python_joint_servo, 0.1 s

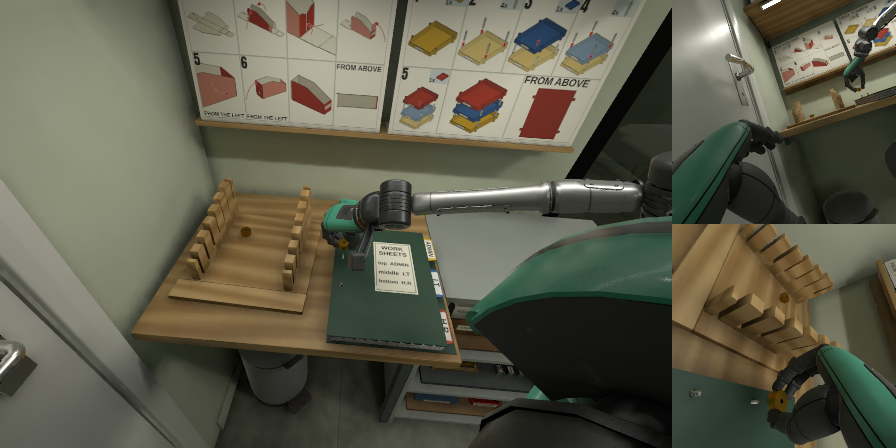R joints 67 89 -85 121 -142 41 -154, 459 -379 899, 17 -35 -92, 92 40 2, 17, tips 16 31 125, 24 64 126, 6 63 125, -10 43 56, -22 41 51. L joints -48 14 15 105 133 -62 -110, 218 199 780, 44 -68 -59, -62 25 -75, 96, tips 15 12 123, 21 -106 124, 4 -106 125, -13 -107 122, -28 -104 102. Torso joints 289. Base. Head -38 36. Camera 103 -54 1354, 59 -49 -64, -61 -79 5
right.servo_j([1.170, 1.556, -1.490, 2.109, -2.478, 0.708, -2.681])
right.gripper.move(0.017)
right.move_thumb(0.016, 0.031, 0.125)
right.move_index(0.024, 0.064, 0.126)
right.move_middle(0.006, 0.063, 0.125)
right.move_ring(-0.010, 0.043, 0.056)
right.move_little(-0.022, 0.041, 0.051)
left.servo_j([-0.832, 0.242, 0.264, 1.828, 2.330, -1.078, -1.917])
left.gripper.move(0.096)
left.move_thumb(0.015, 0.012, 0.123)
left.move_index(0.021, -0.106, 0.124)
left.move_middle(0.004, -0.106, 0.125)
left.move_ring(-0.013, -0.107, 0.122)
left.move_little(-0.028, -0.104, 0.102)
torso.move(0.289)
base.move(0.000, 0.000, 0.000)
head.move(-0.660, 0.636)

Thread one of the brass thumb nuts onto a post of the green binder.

right.servo_j([1.159, 1.554, -1.497, 2.104, -2.500, 0.695, -2.664])
right.gripper.move(0.002)
right.move_thumb(0.017, 0.049, 0.119)
right.move_index(0.023, 0.054, 0.123)
right.move_middle(0.006, 0.053, 0.121)
right.move_ring(-0.010, 0.044, 0.055)
right.move_little(-0.021, 0.041, 0.051)
base.move(0.000, 0.000, -0.001)
head.move(-0.659, 0.636)
